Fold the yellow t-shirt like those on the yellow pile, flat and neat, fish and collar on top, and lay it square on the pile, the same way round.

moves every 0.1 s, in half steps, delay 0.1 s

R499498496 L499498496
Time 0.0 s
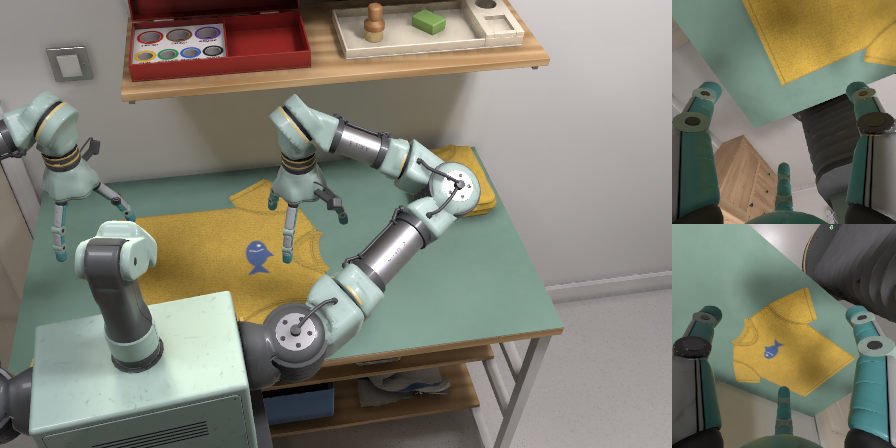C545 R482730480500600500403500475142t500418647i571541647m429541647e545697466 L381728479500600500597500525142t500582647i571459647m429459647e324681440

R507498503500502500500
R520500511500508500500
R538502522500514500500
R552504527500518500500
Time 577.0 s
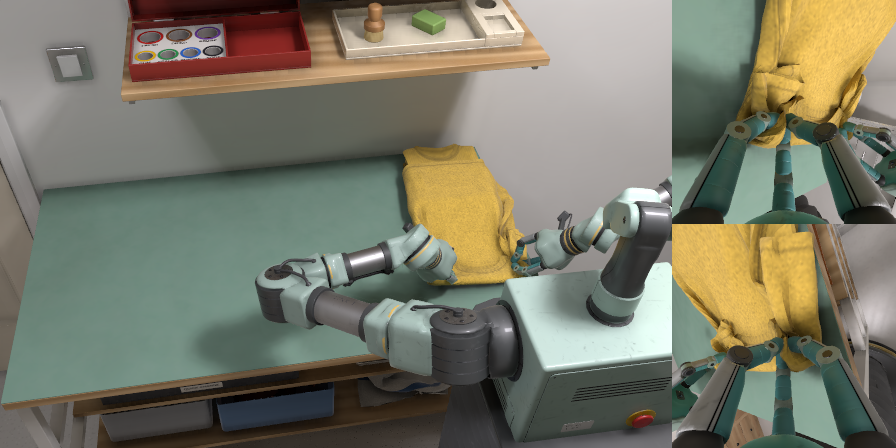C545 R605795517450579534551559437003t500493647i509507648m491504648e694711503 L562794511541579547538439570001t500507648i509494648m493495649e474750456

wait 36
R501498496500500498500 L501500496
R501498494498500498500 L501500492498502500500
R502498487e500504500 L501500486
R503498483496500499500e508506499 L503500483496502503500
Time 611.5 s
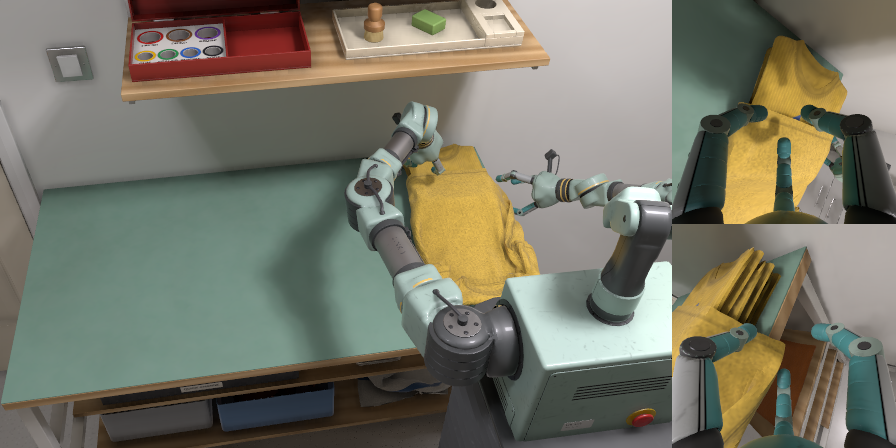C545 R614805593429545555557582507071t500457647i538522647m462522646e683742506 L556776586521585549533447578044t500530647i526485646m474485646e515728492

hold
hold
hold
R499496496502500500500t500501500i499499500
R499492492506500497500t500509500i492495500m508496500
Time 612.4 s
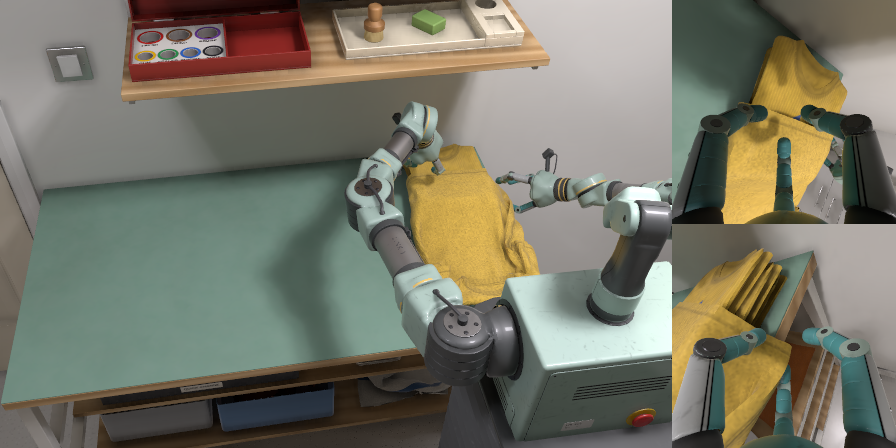C545 R613803592430545556560579512047t500469647i527516647m472516647e684741506 L556776586521585549533447578044t500530647i526485646m474485646e515728492

R498484490512494490500t500504500i497498500m502499500
R499484492512492490500t500505499i494496498m505497498
R501486492512494490500t500512495i484491493m516491493
R501486492512494490500t500502499i497498499m503499499
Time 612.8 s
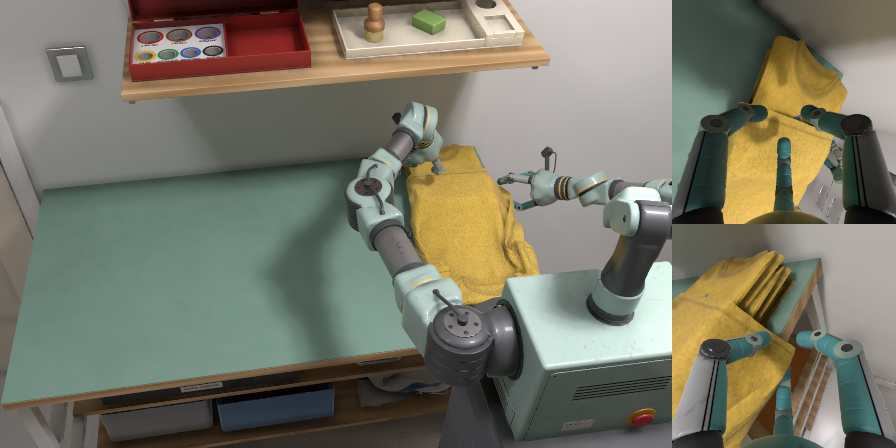C545 R613801591431545556565574520033t500475646i520512645m478512645e686740506 L556776586521585549533447578044t500530647i526485646m474485646e515728492

R501484492512494490500t500506498i493496497m507496497
R501484492512492490500t500493503i510506504m492505504
R501484492512492490500
R501484494512494490500
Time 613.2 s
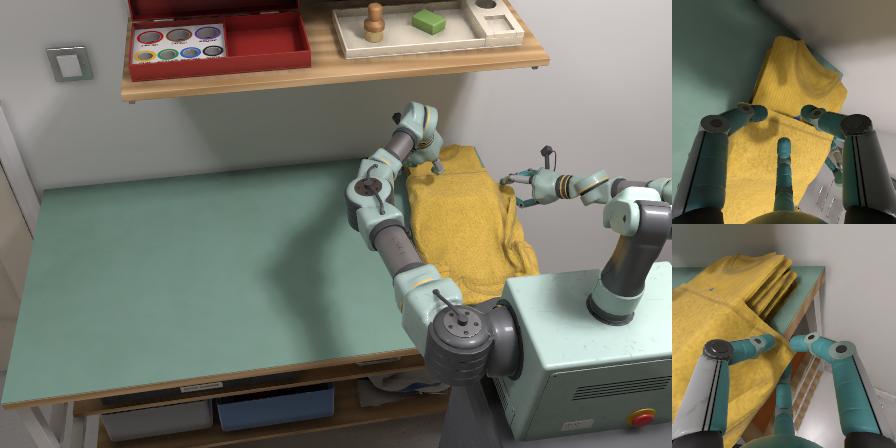C545 R613799591431546557568568528026t500478645i517510644m482511644e688738505 L556776586521585549533447578044t500530647i526485646m474485646e515728492

R499482494512494488500t500498501
R499480496512494488500
R499480496512494490500
hold
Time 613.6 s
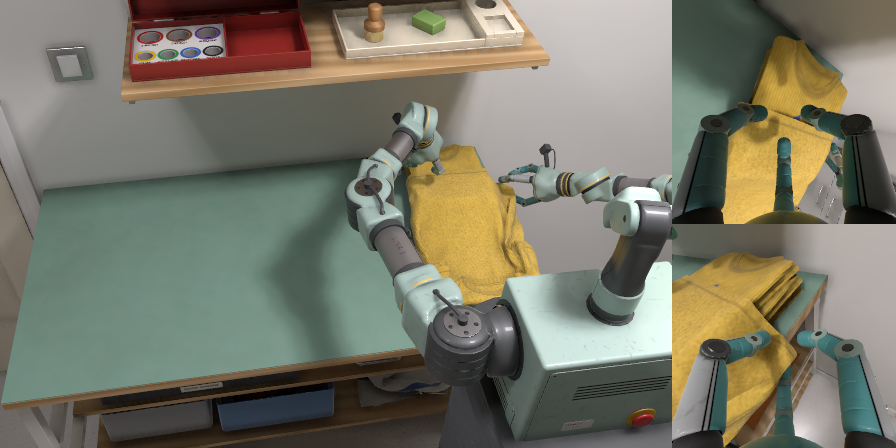C545 R613797590432546557571561535036t500474646i522513646m478513646e689736505 L556776586521585549533447578044t500530647i526485646m474485646e515728492

hold
R499496496502498498500
hold
hold
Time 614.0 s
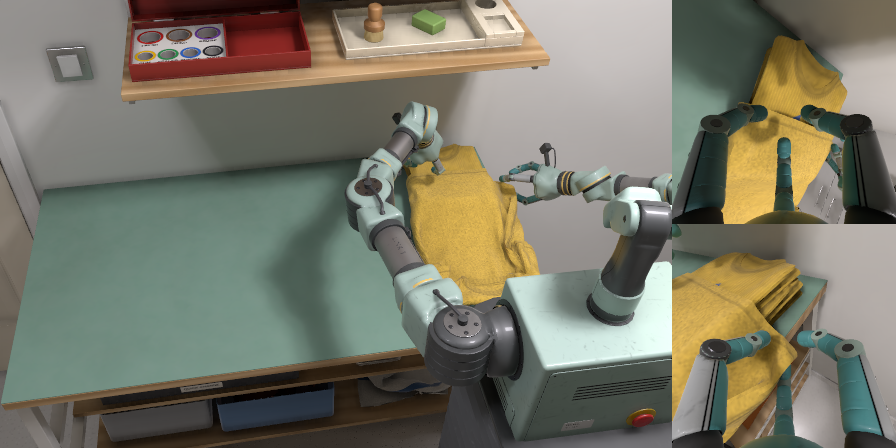C545 R613796590433546558572558538036t500474646i523513646m478513646e690735505 L556776586521585549533447578044t500530647i526485646m474485646e515728492

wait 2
R499496496498500500500t500505500i497498500m503498500
R499496494
R499498494t500505500i497498500m503498500
Rt500505500i497498500m503498500
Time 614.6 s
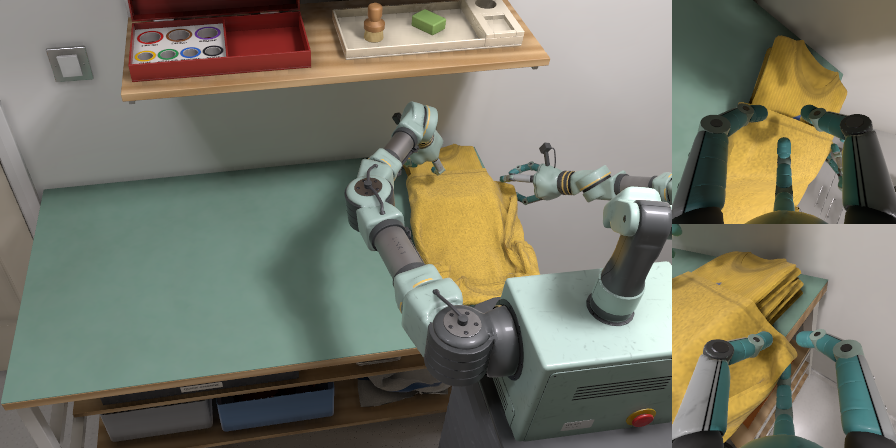C545 R613796590432547557572558538031t500477646i521512646m480512646e690735505 L556776586521585549533447578044t500530647i526485646m474485646e515728492

R499500496t500505500i497498500m503498500
R499502496t500505500i496498500m503498500
Rt500505500i496498500m503498500
R499502496t500505500i496498500m504498500
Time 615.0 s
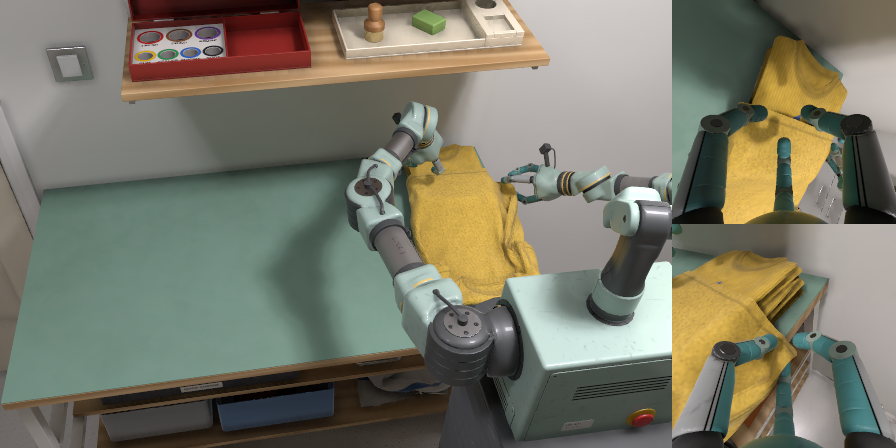C545 R613796590432547557572558538022t500483646i517510646m483510646e690735505 L556776586521585549533447578044t500530647i526485646m474485646e515728492

R497500494t500505500i496498500m504498500
R497502494t500505500i496498500m504498500
Rt500505500i496498500m504498500
R499502496t500505500i496498500m504498500
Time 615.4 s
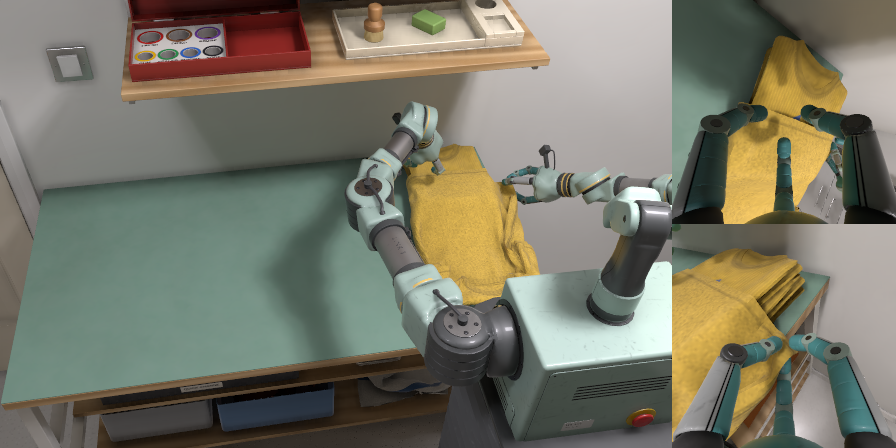C545 R613797589432547557572558538011t500490647i513508646m487508646e690736505 L556776586521585549533447578044t500530647i526485646m474485646e515728492

Rt500505500i496498500m504498500
R498498498t500505500i496497500m504497500
R498494498t500506500i496497500m505497500
R496494499t500506499i495497500m505496499
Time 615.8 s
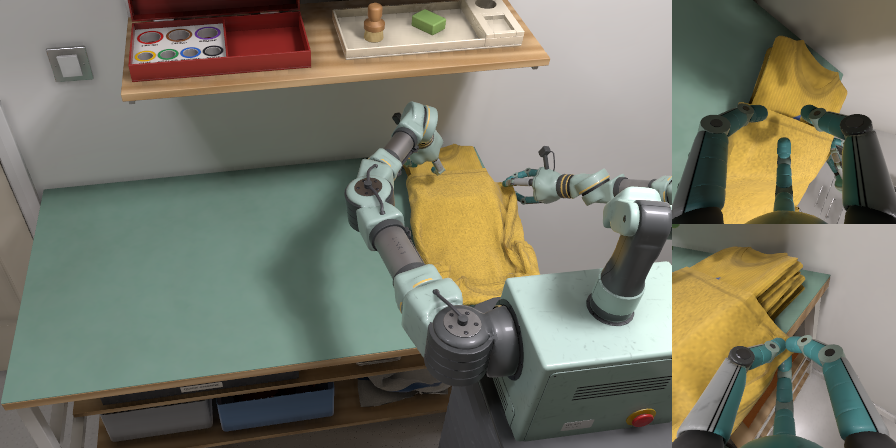C545 R613798589432547557572558538003t500494648i509505647m490507647e690736505 L556776586521585549533447578044t500530647i526485646m474485646e515728492

R498494498t500503498i494497499m502497498
Ri494496499
Rt500505498m504496498
Rt500514493i486492491m516490491
